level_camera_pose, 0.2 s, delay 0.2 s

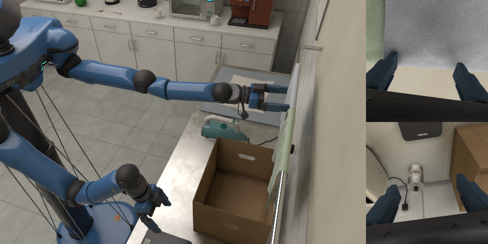R -109 910 491, 39 91 -11, 29 -1 96, 94. L 339 641 789, 98 -1 -21, 21 0 98, 93. Camera 1256, -3 68 73, 100 4 0
R473728373539591489529499596094 L585660447598499479521500598093

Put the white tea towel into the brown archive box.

R473728372539591489529499596094 L586660451598500480520500598094
